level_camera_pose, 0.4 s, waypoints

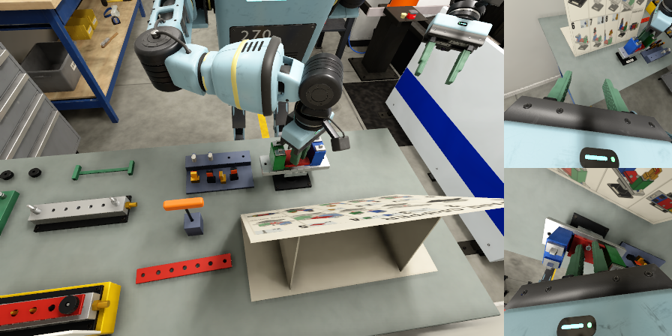R 121 458 350, -1 100 0, -71 -1 -70, 16. L 443 336 509, -36 64 -68, -89 0 46, 58. Base. Camera 566, 2 82 57, 100 -2 0
R530615337499600500429499430016 L611584377464564432411500546058 B500500500

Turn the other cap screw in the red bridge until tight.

R530615338500600500516500401016 B499500500
